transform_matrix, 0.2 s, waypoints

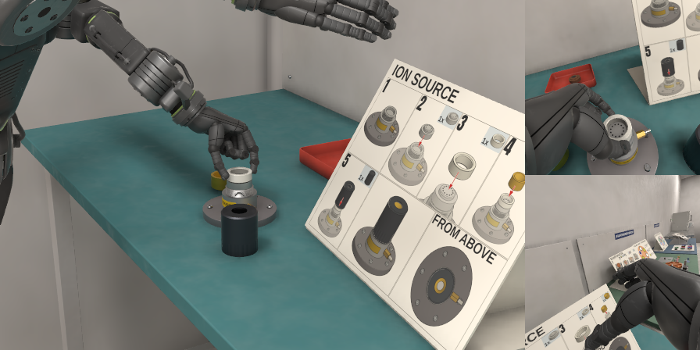R 514 -285 387, 80 16 -58, 36 -90 24, 81, tips 13 -10 103, 18 89 104, 3 90 105, -11 90 102, -24 88 86. L 500 65 79, 7 -51 -86, -99 -14 0, 26, tips 13 -13 104, 12 -65 105, 5 -38 53, -9 -36 47, -18 -35 43. Base. Camera 47 -1139 575, 35 86 -37, 92 -38 0
right matrix: 0.487 0.361 0.795 0.514 0.399 -0.902 0.164 -0.285 0.777 0.237 -0.584 0.387; gripper: 0.081; thumb: 0.013 -0.010 0.103; index: 0.018 0.089 0.104; middle: 0.003 0.090 0.105; ring: -0.011 0.090 0.102; little: -0.024 0.088 0.086
left matrix: 0.122 -0.990 0.071 0.500 -0.847 -0.141 -0.513 0.065 0.517 0.002 -0.856 0.079; gripper: 0.026; thumb: 0.013 -0.013 0.104; index: 0.012 -0.065 0.105; middle: 0.005 -0.038 0.053; ring: -0.009 -0.036 0.047; little: -0.018 -0.035 0.043
base: 0.000 0.000 0.000

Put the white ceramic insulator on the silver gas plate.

right matrix: 0.486 0.360 0.796 0.514 0.399 -0.902 0.165 -0.285 0.777 0.238 -0.583 0.388
left matrix: 0.122 -0.990 0.071 0.500 -0.847 -0.141 -0.513 0.066 0.517 0.002 -0.856 0.107; gripper: 0.030; thumb: 0.013 -0.010 0.104; index: 0.012 -0.068 0.105; ring: -0.009 -0.035 0.047
